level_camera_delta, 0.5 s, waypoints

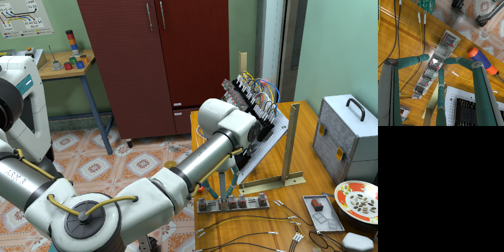R 31 638 525, 0 100 0, -1 0 100, 38, tips 0 -40 200, 16 9 200, -15 10 200. Base. Camera 672, -6 57 82, 99 11 0

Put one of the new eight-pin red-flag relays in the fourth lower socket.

R500500500500500500469t500517499i488492497m511491497 B500500500
